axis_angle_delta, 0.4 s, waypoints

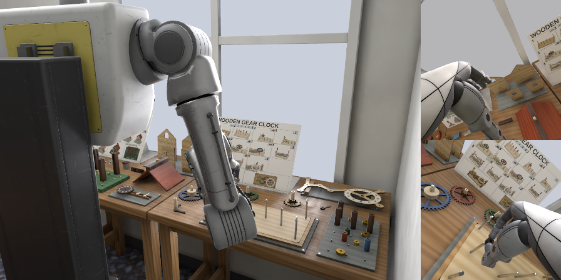R 464 -217 92, 0 -1 -100, 99 -11 0, 2, tips 18 38 122, 19 64 123, 7 49 68, -11 47 60. L 649 203 369, 0 0 -100, -100 0 0, 104, tips 9 10 133, 25 -112 135, 6 -113 135, -11 -113 131. Base. Camera -565 -525 607, 90 32 -29, 33 -94 -2

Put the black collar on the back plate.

right position: 0.1 0.3 -0.5; rotation: 0.38 0.12 0.92 1.2; gripper: 0.0; thumb: -0.1 0.7 -0.2; index: 0.1 -0.6 -0.3; middle: 0.0 0.0 0.0; ring: 0.0 0.0 0.0
left position: -0.1 0.0 0.0
base: 0.0 0.0 0.0
